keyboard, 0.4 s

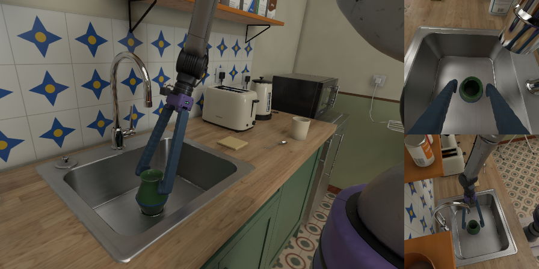R -142 443 673, -27 93 -25, -69 -1 73, 115. Camera 567, 2 37 93, 100 -6 0

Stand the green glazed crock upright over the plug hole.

> d19 r58 w15
